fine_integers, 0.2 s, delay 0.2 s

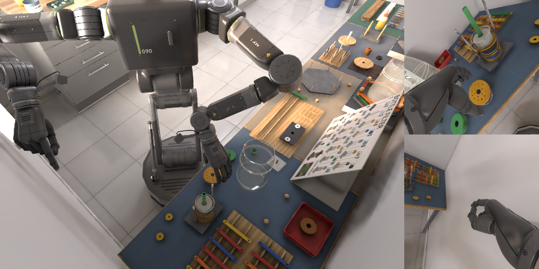R 438 -303 312, 17 4 -98, 96 21 17, 0, tips 32 78 95, 29 110 122, 6 40 64, -10 37 59, -22 37 54. L 406 162 61, 0 0 -100, -90 -43 0, 86, tips 14 4 125, 21 -97 126, 4 -97 125, -13 -98 121, -28 -98 106. Base. Camera 865 92 893, -61 4 -79, 9 100 -2
43844,-30338,31166,18982,23567,2096,0,3246,7812,9458,2861,10986,12151,550,4015,6417,-997,3746,5903,-2208,3741,5444,40627,16248,6098,-26535,16738,13,8573,1447,351,12450,2094,-9729,12563,434,-9716,12533,-1265,-9773,12150,-2808,-9802,10568,0,0,0

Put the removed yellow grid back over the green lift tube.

43838,-30337,31179,18985,23569,2095,0,3244,7827,9437,2858,11003,12144,549,3988,6496,-1004,3767,5906,-2170,3754,5517,40844,16251,3663,-26536,16724,27,8564,1454,321,12452,2093,-9763,12575,439,-9709,12533,-1260,-9714,12146,-2808,-9819,10592,-14,2,0
